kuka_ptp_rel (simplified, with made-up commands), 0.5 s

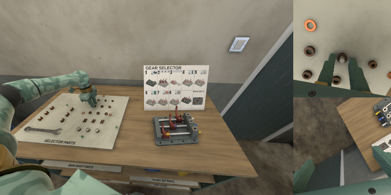R joints 142 31 -119 43 -128 156 121, 516 -368 481, 0 0 -100, 0 100 0, 110. L joints 80 72 -90 74 115 -88 -46, 453 550 35, 0 0 -100, 96 28 0, 25. Torso joints 360. Base. Camera 137 30 524, 70 27 -66, 36 -93 0

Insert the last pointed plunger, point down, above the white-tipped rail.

L: PTP_REL {A1 -0.08, A2 -0.15, A3 0.05, A4 -0.40, A5 0.08, A6 0.01, A7 -0.25}
L: GRIP(0.3)
